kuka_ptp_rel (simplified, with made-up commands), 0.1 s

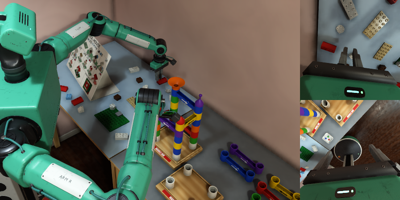R joints 96 39 -83 117 99 -98 79, 482 -128 370, 0 0 -100, 0 -100 0, 110. L joints 86 64 -111 67 99 -66 -46, 604 611 110, 0 -1 -100, -74 -67 1, 16. Torso joints 668. Base. Camera 413 -887 1234, 7 75 -65, 100 -8 2

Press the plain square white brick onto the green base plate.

R: PTP_REL {A1 0.09, A2 -0.18, A3 0.01, A4 0.09, A5 0.05, A6 -0.05, A7 0.28}
L: PTP_REL {A1 -0.04, A2 0.13, A3 0.02, A4 0.01, A5 0.06, A6 0.07, A7 -0.15}
SET_base({forward 17.0, left -20.3, turn_left 0.01})
